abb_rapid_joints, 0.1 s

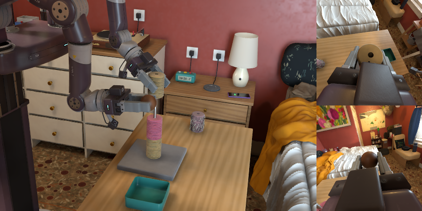R joints -5 50 49 83 0 -99 0, 577 -145 332, 99 8 11, 8 -100 0, 47. L joints -16 23 50 97 0 -47 0, 529 56 308, 79 -23 -57, -28 -96 0, 59. Torso joints 919. Base. Camera 963 -1058 776, -33 85 -41, 92 38 4
T_ROB_R: MoveAbsJ [-5.0,50.5,49.5,82.8,0.2,-99.1,-0.2], vmax, fine, tool0;
T_ROB_R: g_MoveTo 46.6;
T_ROB_L: MoveAbsJ [-15.8,23.5,50.3,97.4,-0.2,-46.6,-0.2], vmax, fine, tool0;
T_ROB_L: g_MoveTo 59.0;
Set_torso [918.6];
Set_base [0.0,0.0,0.0];

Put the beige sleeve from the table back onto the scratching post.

T_ROB_R: MoveAbsJ [-5.0,50.5,49.5,82.8,0.2,-99.2,-0.2], vmax, fine, tool0;
T_ROB_R: g_MoveTo 36.6;
T_ROB_L: MoveAbsJ [-15.8,26.3,51.1,95.4,-0.1,-48.3,-0.3], vmax, fine, tool0;
T_ROB_L: g_MoveTo 49.2;
